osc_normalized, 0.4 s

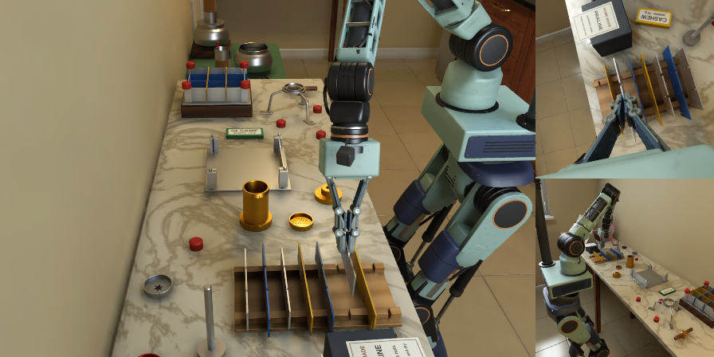R 415 444 124, 1 35 -94, 100 -2 0, 2. Base. Camera 611 1157 704, -6 -85 -53, -100 7 1

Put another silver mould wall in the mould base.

[0.129, -0.465, 0.216, -0.006, 0.002, -0.333, 1.00, 0.000, 0.000, 0.000]
